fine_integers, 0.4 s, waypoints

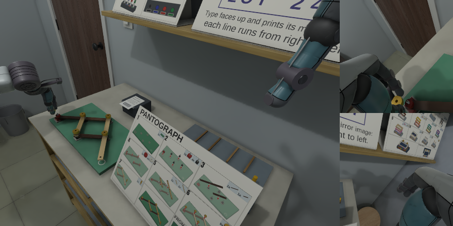R 590 -99 522, 0 -1 -100, 87 -50 0, 119, tips 21 -14 152, 30 130 154, 6 130 155. L 296 762 89, 2 1 -100, -9 -100 -2, 17, tips 22 -38 153, 34 -74 155, 9 -76 154. Base. Camera 334 -136 609, 48 66 -58, 83 -56 6
59018,-9878,52167,27165,15680,-99,11900,2130,-1358,15191,2992,12959,15360,576,13027,15451,29615,76224,8899,-31234,1400,-311,1657,2226,-3818,15276,3430,-7414,15477,921,-7618,15360,0,0,0

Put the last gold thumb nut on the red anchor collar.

59031,-9881,52164,27166,15680,-99,11900,2124,-1353,15192,2996,12954,15362,572,13023,15453,31086,76255,8256,-31224,1393,-804,201,2356,-4777,15017,3318,-6849,15298,902,-7271,15214,3,-11,1
